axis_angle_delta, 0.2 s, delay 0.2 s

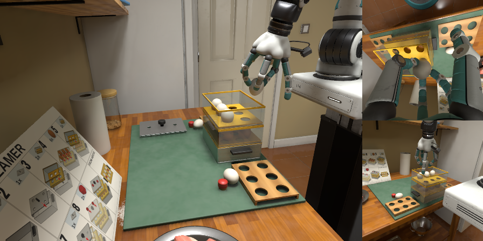R 410 95 280, 20 -21 -96, 90 42 9, 35, tips 0 -26 147, 89 -29 145, 15 20 147, -15 21 147, -92 -29 144. Base. Camera 751 756 459, -14 -91 -38, -99 16 -4

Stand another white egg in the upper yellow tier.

position: 0.5 -6.3 -2.3; rotation: -0.31 0.45 0.84 17.1; gripper: 2.0; thumb: 0.0 1.2 -0.6; index: 0.0 0.0 0.0; middle: -0.5 -0.9 -0.4; ring: 0.6 -1.1 -0.5; little: 0.0 0.0 0.0
base: 0.0 0.0 0.0
